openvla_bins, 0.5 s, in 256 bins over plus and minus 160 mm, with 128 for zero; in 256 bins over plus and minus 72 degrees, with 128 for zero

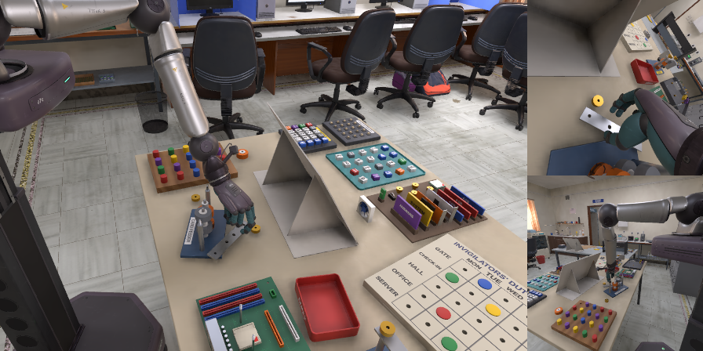R -73 135 1033, -12 84 52, 85 36 -38, 36, tips 15 21 125, 24 72 125, 6 72 125, -10 40 66, -21 39 60. Camera 749, 4 -82 -57

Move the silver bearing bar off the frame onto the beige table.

128 129 129 128 127 128 96 128 128 128 128 128 128 128 128 128 128 128 128 128 128 128
